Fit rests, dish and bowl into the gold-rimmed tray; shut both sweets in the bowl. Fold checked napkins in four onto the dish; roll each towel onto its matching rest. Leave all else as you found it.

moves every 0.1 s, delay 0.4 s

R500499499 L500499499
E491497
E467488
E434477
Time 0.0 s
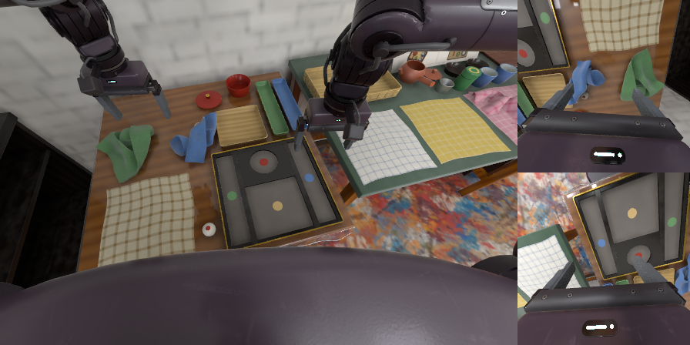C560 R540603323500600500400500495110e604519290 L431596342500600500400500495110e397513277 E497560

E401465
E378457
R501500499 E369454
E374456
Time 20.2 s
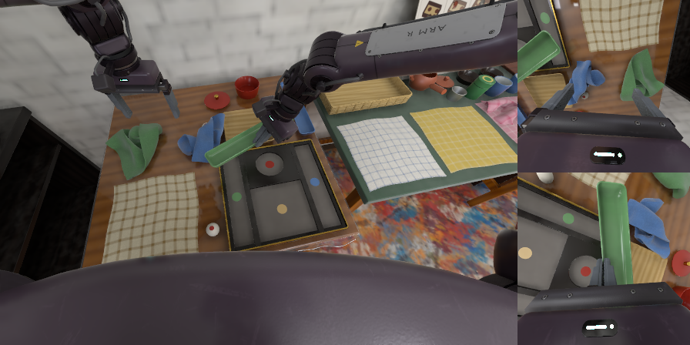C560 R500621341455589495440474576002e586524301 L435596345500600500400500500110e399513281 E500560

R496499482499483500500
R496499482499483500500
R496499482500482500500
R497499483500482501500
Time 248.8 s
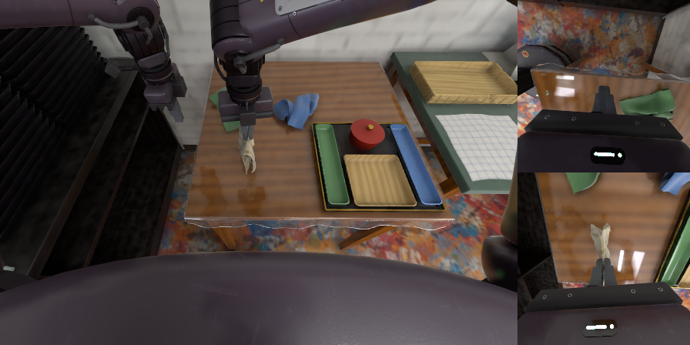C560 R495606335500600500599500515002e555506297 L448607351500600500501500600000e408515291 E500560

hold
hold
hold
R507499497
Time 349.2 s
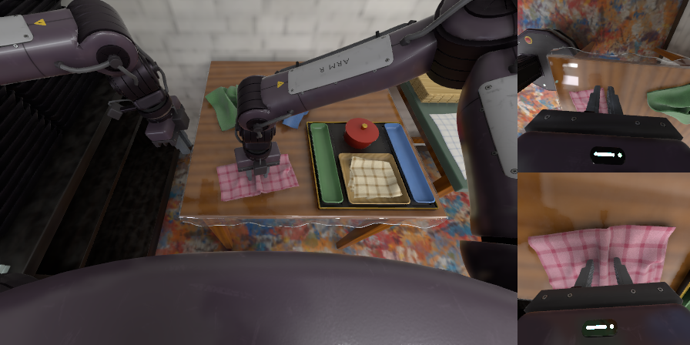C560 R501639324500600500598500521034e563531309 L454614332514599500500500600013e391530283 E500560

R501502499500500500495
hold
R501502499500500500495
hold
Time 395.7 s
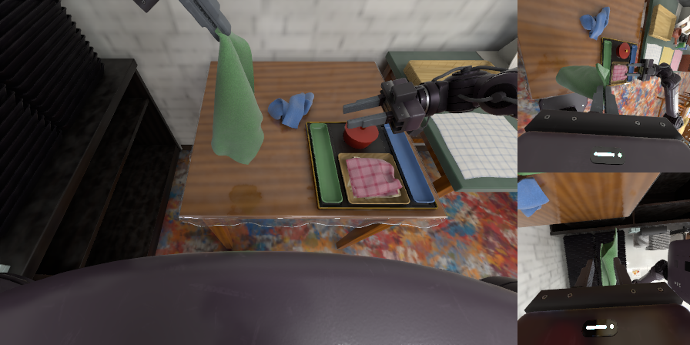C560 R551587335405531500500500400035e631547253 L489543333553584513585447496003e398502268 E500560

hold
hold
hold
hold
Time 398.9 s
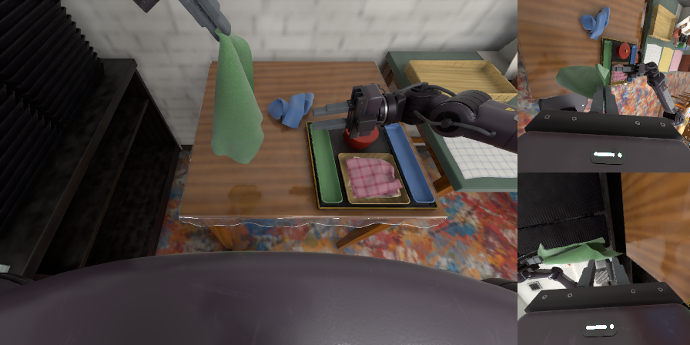C560 R533591336402520500520598495030e629547262 L489543333553584513585447496003e398502268 E500560

R492501499518497501500
R492500500518497501500
R492500500518497501500
R492501500518497501500
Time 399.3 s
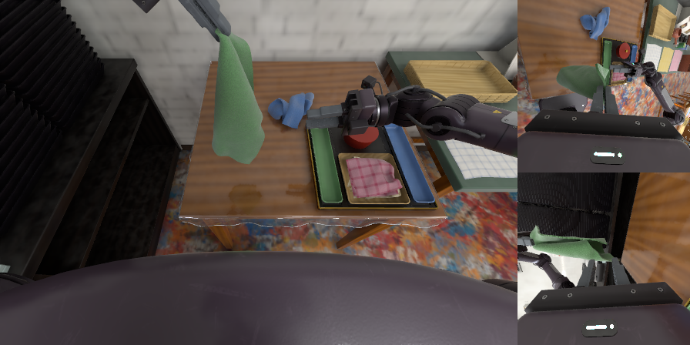C560 R529591336401517500517596523030e628547264 L489543333553584513585447496003e398502268 E500560

R492501499518497502500
R492501499519497502500
R492501499519498501500
R492501500518498501500
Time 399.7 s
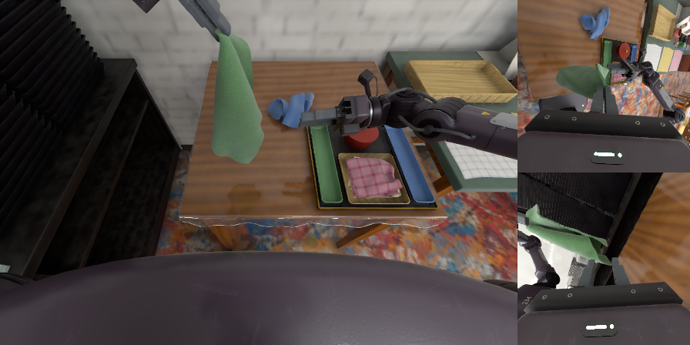C560 R526592336401516500513586549030e627547267 L489543333553584513585447496003e398502268 E500560

R492500500518498501500
R491500499518498501500
R491500499519498502500
R492501499518498502500
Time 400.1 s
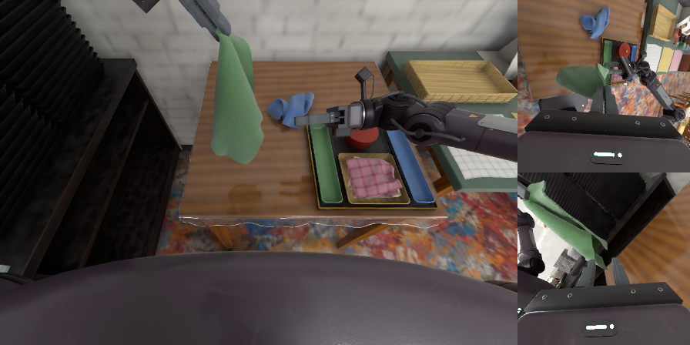C560 R523593337401513500509569572030e625548269 L489543333553584513585447496003e398502268 E500560

R492501499518498501500
R492501499519498501500e497506505
R492501500519498501500e497508505
R493501500518498501500
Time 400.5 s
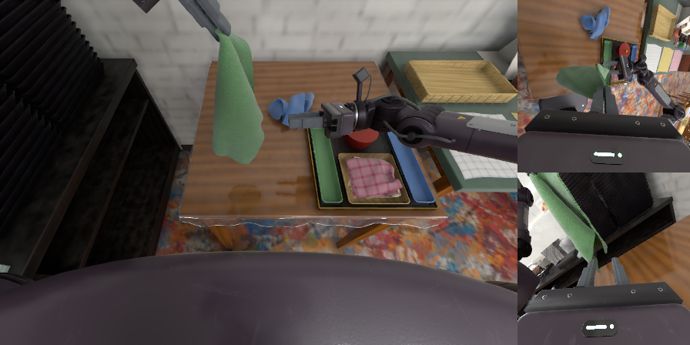C560 R519593337401511500505546589030e624548272 L489543333553584513585447496003e398502268 E500560

R492500500517499502500
R493500499514499501500
R496500499510499501500
hold
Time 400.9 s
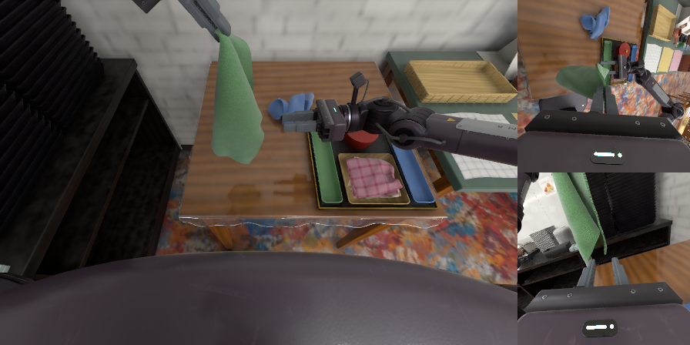C560 R516594337400509500502519598030e623550274 L489543332553584513585447496003e398502268 E500560

R499500499501500500500
hold
hold
R494500499500500501493
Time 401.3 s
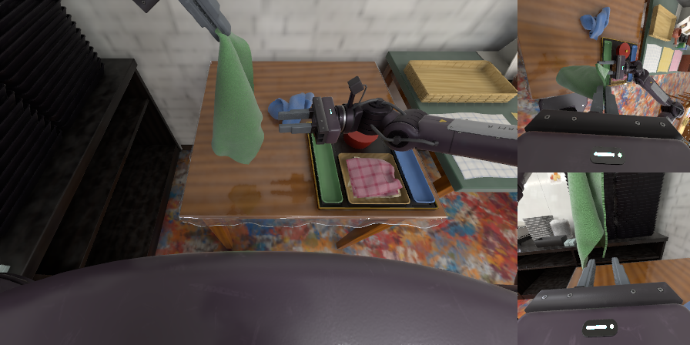C560 R513594337400507500500501600030e622550276 L489543332553584513585447496003e398502268 E500560

R488500499500500502500
R482501499500500503500
R478502500500500503500
R476502500500500503500
R476501499
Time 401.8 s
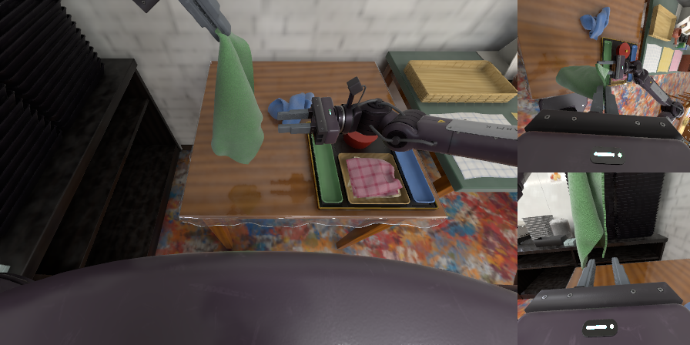C560 R512594337400506500500500600030e621551277 L489543332553584513585447496003e398502268 E500560

R476500499500501501500
R477500499
R482500499500500501500
R488500499
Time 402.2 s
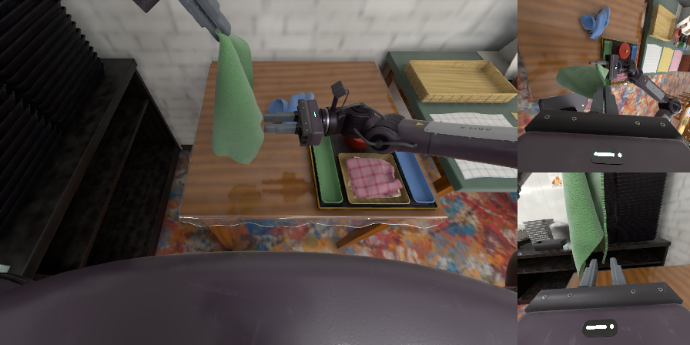C560 R503595337400502499500501600023e617554283 L489543333553584513585447496003e398502268 E500560

R494499499
hold
R500499499
hold
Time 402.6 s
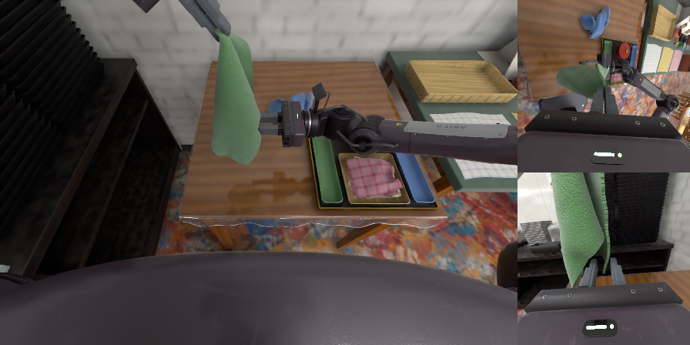C560 R494596337400500500500501600023e613556288 L489543332553584513585447496003e398502268 E500560

hold
hold
hold
R501500499
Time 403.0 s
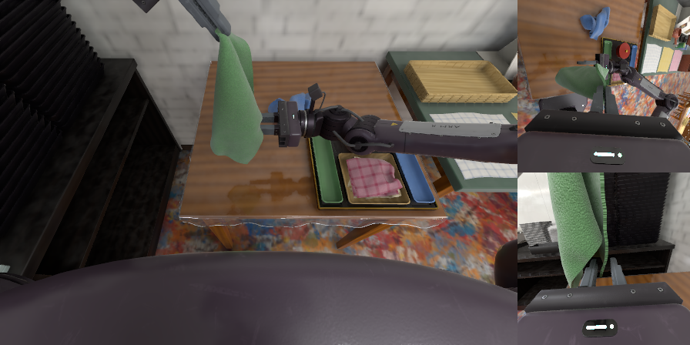C560 R492596337400500500500501600023e612557289 L489543332553584513585447496003e398502268 E500560

hold
hold
hold
R500499499501500500495
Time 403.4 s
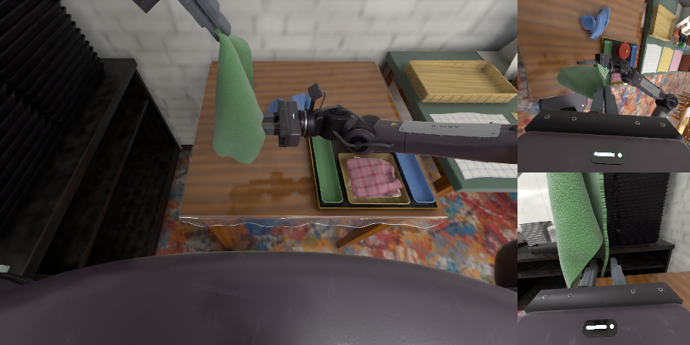C560 R492596337400500500500501600023e612557289 L489543332553584513585447496003e398502268 E500560

hold
R500499499500500500500
hold
R500500499500500500495
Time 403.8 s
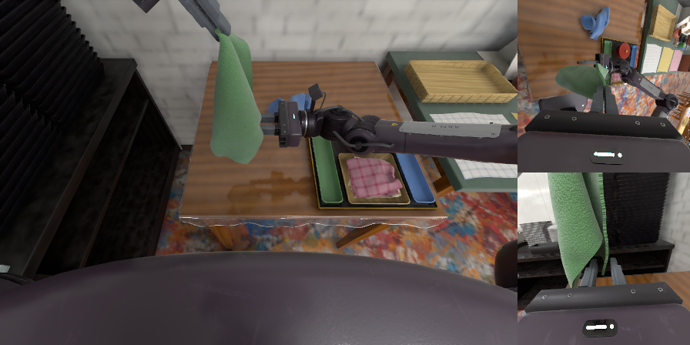C560 R493596337400500500500501600023e612557289 L489543332553584513585447496003e398502268 E500560

hold
R500499498500500500496
hold
R500499499500500500497
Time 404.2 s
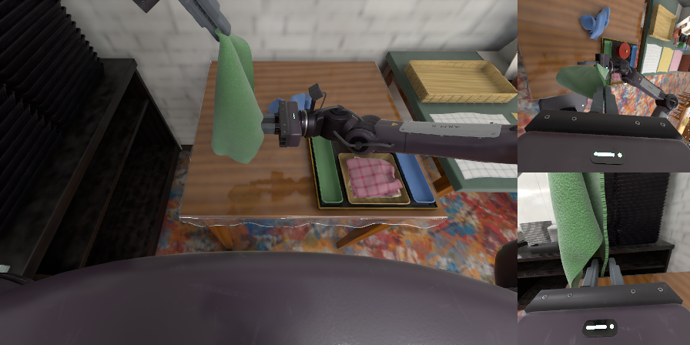C560 R493596338400500500500500600018e612557288 L489543332553584513585447496003e398502268 E500560

hold
R500499499500500500497
hold
hold
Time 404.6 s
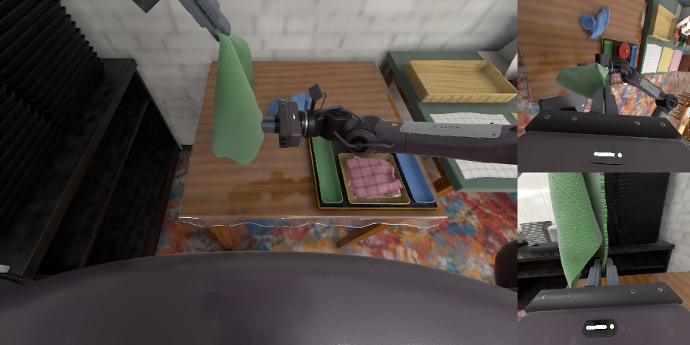C560 R493596337400500500500500600009e612557288 L489543332553584513585447496003e398502268 E500560

hold
hold
R500500499500500500505
hold
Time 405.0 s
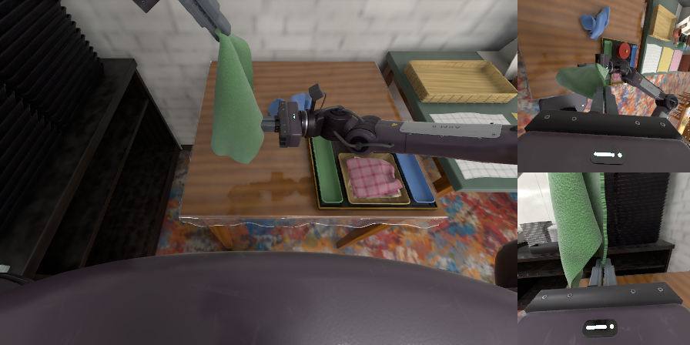C560 R493596337400500500500501600003e612557288 L489543332553584513585447496003e398502268 E500560

hold
hold
R499499499
hold
hold
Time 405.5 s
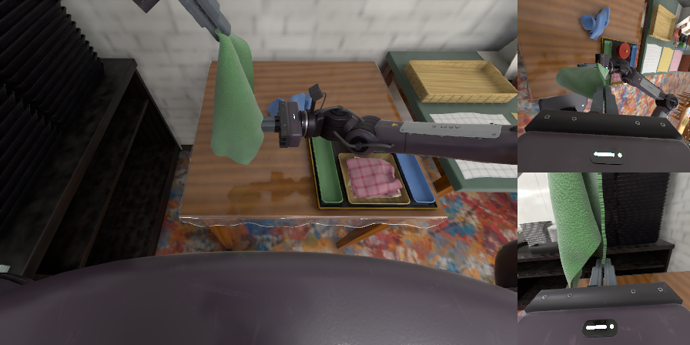C560 R493596337400500500500501600003e612557288 L489543332553584513585447496003e398502268 E500560

hold
hold
hold
hold
R501498500501500500500
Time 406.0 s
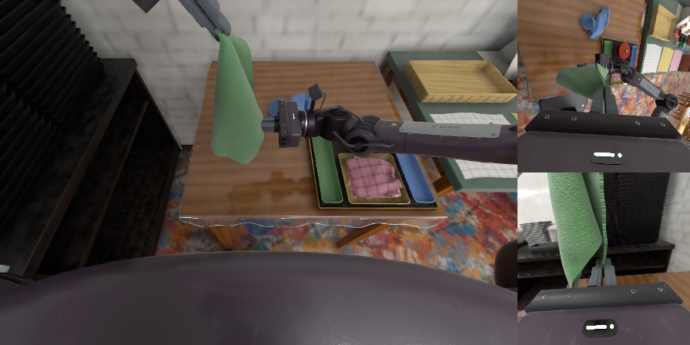C560 R493596337400500500500501600003e612557288 L489543332553584513585447496003e398502268 E500560

R504492501504500500500 L498500496500501499500
R507485503508500500500e503491498 L496501494500502499500
R509478504512500500500e503486497 L495501491501503498500
R512473505514500500500 L494502489501504498500
R514470506515500500500 L493502489501504497500
R514469507516500500500 L493502489501504497500e489508492
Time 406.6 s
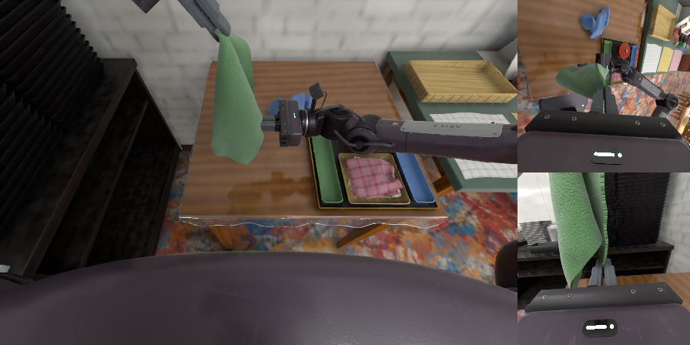C560 R493595338400500500500498600003e612556288 L489543332553584512585447496003e397502268 E500560

R513470506516500500500 L493502490501504497500
R513470506515500500500 L493503488502504497500
R512470505516500500500 L490507483503507495500
R510470504516500500500 L486510478503510492500
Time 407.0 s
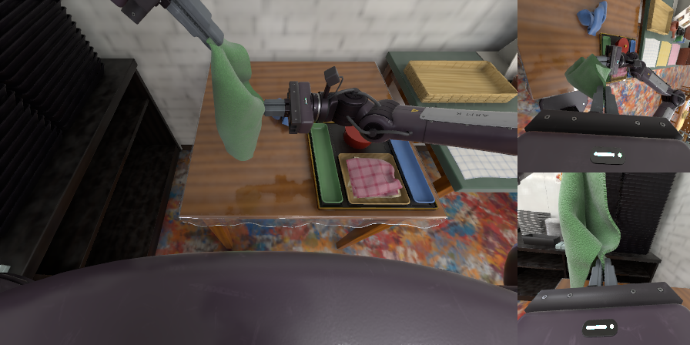C560 R499584341400500500500478598003e615550285 L486544328557582511582444491003e393506266 E500560

R507472501515500500500 L486512477504511490500
R505473498515499500500 L490512480504510489500
R504472497516500500500 L495510486503508491500
R504471497516500500500e501488496 L498506491503505494500
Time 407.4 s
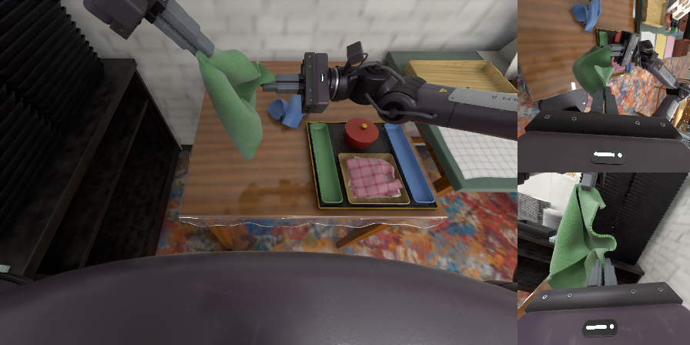C560 R504571343400500500500456590003e618544281 L483546323562578509578440483003e386511261 E500560

R504471496516500500500 L499504493502503496500
R503471496517500500500 L498504493502503496500
R503470496517500500500 L498505493502504496500
R503470496517500500500 L498505493502504496500
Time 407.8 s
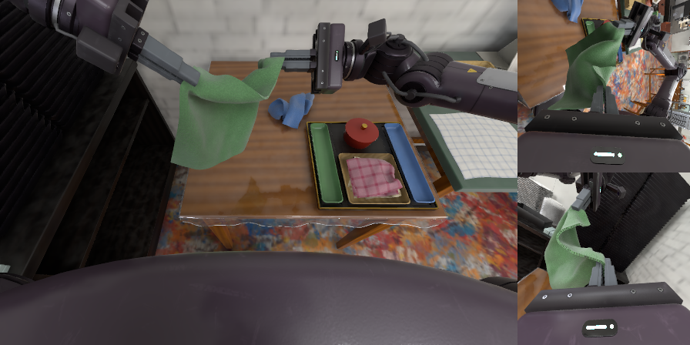C560 R507559344400500500500436577003e621540277 L479551315574568503565431469003e377526254 E500560

R503470496517500500500 L498505493502503496500
R503472495516499500500 L498504494502503496500
R502477496513499500500 L498503495502503497500
R502484497509500501500 L499502496501502498500
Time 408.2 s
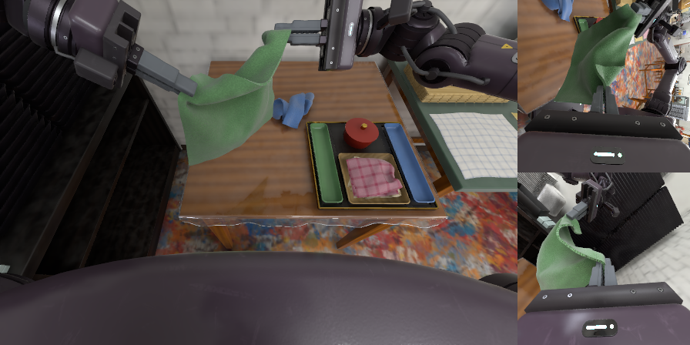C560 R508546343400501500500419558003e621535274 L478553313578563501559428463003e375531252 E500560

R502491498
R501497499
hold
hold
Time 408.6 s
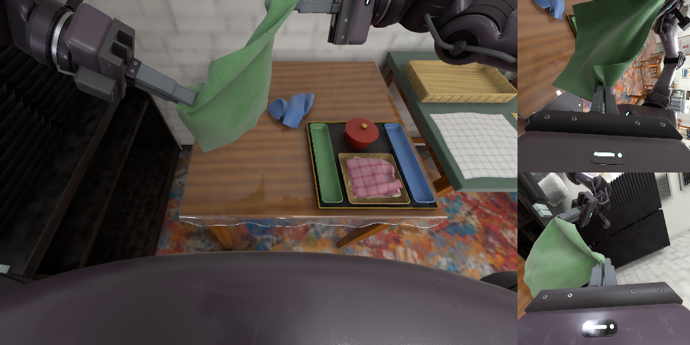C560 R509534341400501500499407538003e622532272 L477555310581558499553426458003e373536249 E500560

hold
hold
hold
L501500499
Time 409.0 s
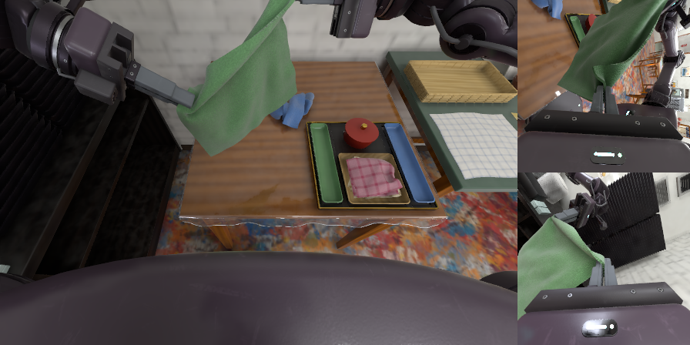C560 R510532341400500500500406535003e622532272 L477556310582558499552426458003e373537249 E500560

hold
hold
hold
L500500498500500500529
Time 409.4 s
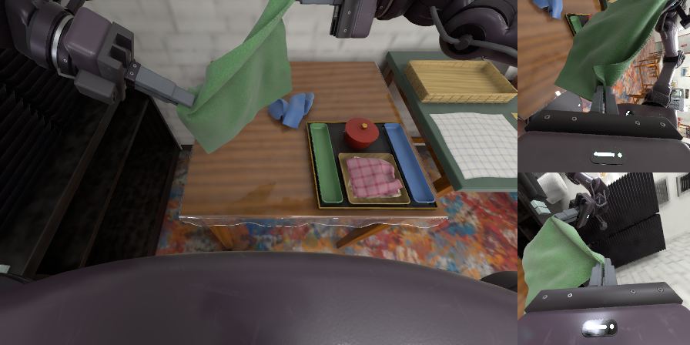C560 R510532341400500500500406535003e622532272 L477556310582558499552426458003e373537249 E500560

hold
L500499499
hold
hold
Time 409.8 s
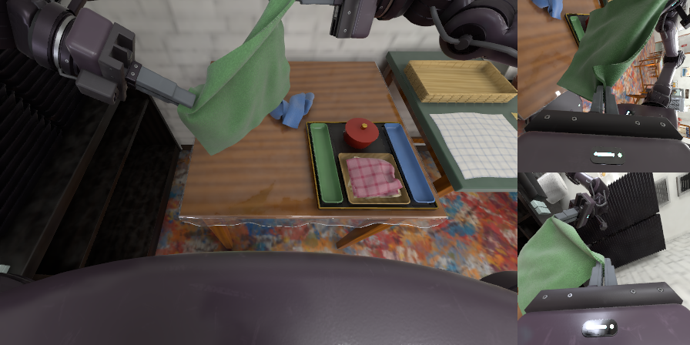C560 R510532341400500500500406535003e622532272 L477556310582558499552426458003e373536249 E500560

hold
hold
hold
R501496498501500500500 L497501498503502498500
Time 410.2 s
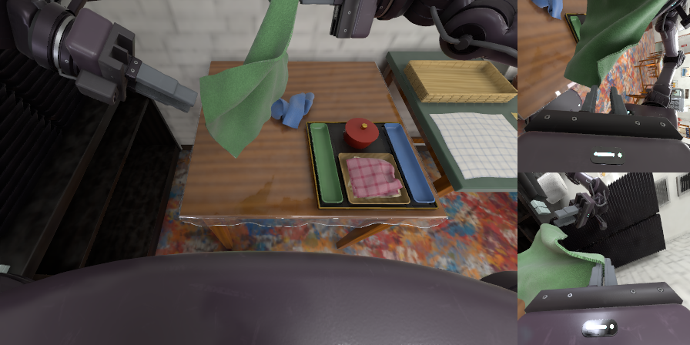C560 R510532341400500500500406535003e622532272 L477556310582558499552426458031e373537249 E500560

R501492497502500500500 L494502497506504495500
R500489497503500500500 L490502497509505493500
R500487496503500500500 L488503496511506492500
R501486496503500500500e499493498 L487504496512507492500
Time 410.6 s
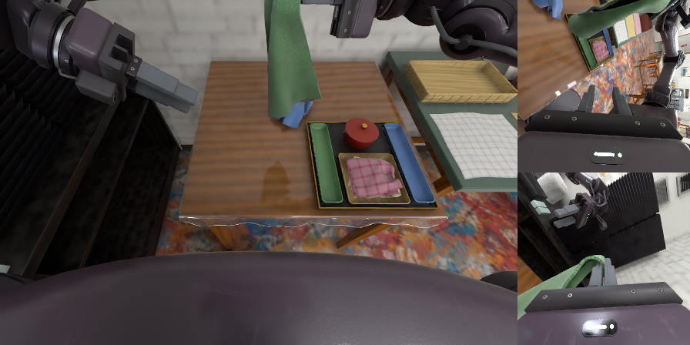C560 R510532341400500500500406535003e622532272 L477556310582558499552426458032e373536249 E500560

R502486496503500500500 L488504496513507492500
R502485496503500500500 L489504497513506491500
R502485496503500500500 L489504497512506491500
R502484495 L490504498513505492500
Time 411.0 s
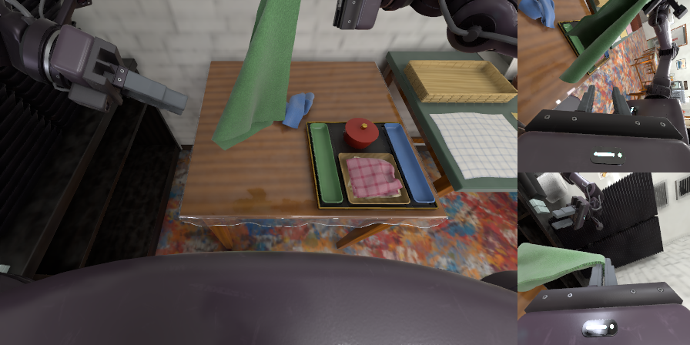C560 R510528340400500500500405532003e622531271 L473557309587550500541427445032e371544244 E500560

R503485495501500500500 L492505500513504491500
R503485494501500500500 L494505502513504491500
R502486494 L495506503513504491500
R501490495501500500500 L496506504513504491500
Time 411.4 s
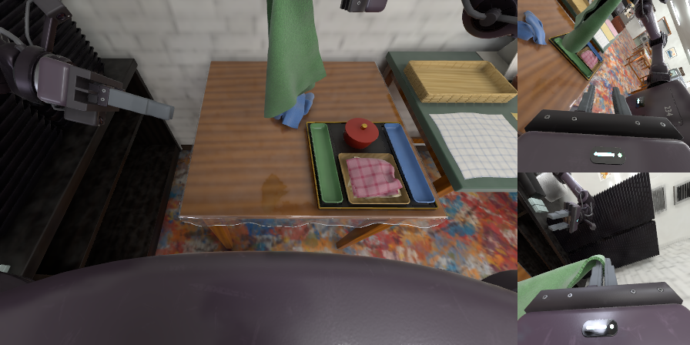C560 R511522339400500500500404528003e622529269 L468559308593538499526435428032e371554237 E500560

R501494496 L496506504513503490500
R501495497 L496506505513502490500
R501495497 L496506505513501491500e500496498
R501494496 L497506504513501491500e499492500
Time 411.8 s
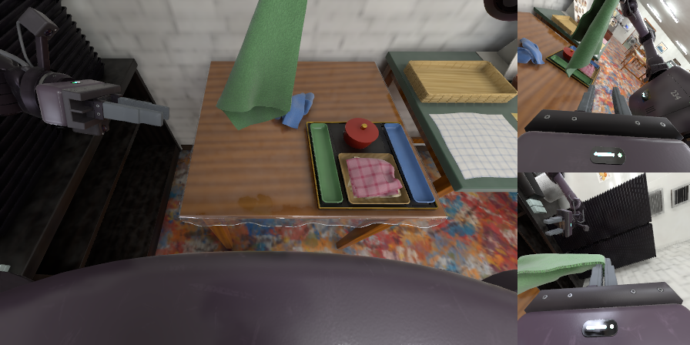C560 R512516337400500500500404527003e623528268 L465562309597525500513448415032e371558233 E500560

R502495496 L497506504513501490500e499492503
R502495497 L497506505513501490500e499494507
R501495497 L497506505512500491500e498491508
R501496498 L498505503510499493500
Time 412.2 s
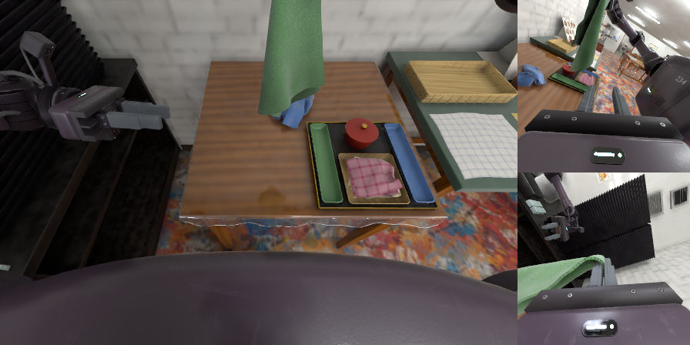C560 R512514336400500500500403526003e623528267 L463565312599510500504465406032e371559231 E500560

R501497498 L499503501507499495500
hold
L500499499501500499500
hold
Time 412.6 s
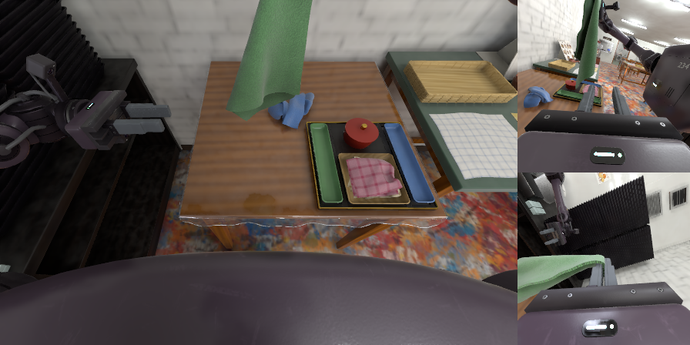C560 R512512335400500500500403526003e623528266 L461568315600496499499484401032e371555233 E500560

hold
hold
hold
hold
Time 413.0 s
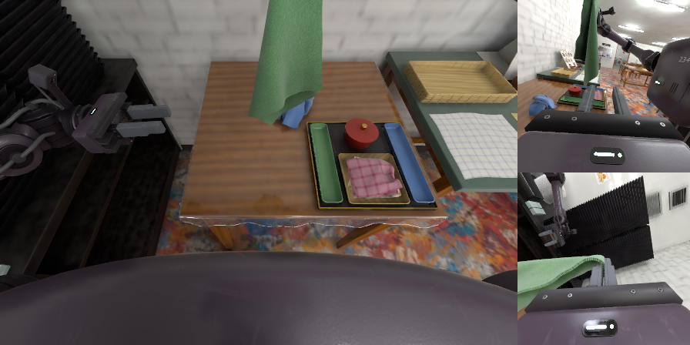C560 R512511335400500500500403526003e624528266 L461568315600491500499491400032e371555234 E500560

hold
hold
hold
hold
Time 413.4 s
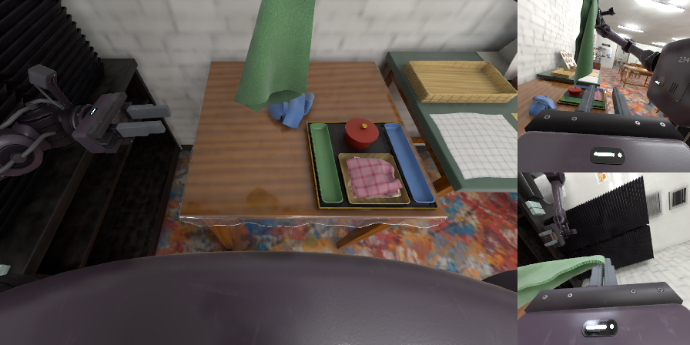C560 R512511335400500500500403526003e624528266 L461568315600491500499491400032e371555234 E500560

hold
hold
hold
hold
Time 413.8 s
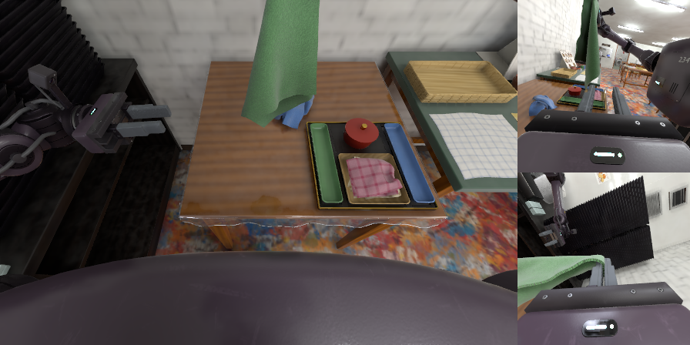C560 R512511335400500500500403526003e624528266 L461568315600491500499491400032e371555234 E500560

hold
hold
hold
hold
